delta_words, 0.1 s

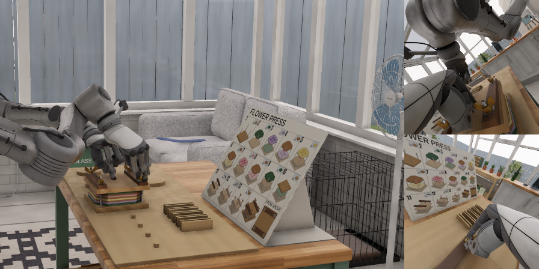R -148 428 1637, 21 96 20, 71 -1 -70, 1, tips 16 37 134, 18 60 136, 7 49 68, -11 47 60. L -227 442 1677, 39 81 -43, -53 58 61, 0, tips 23 -48 87, 20 -49 133, 6 -47 81, -10 -43 72. Base. Camera 526, 1 19 98, 100 -3 0

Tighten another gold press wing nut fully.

R left 2 down 1 away 1 tipaway 1 cw 2 tipright 1 close 1t504533485i506466481m500499500r500499500 L left 1 down 12 tipleft 1t500500500i501510495m500500501r499500500 B500500500
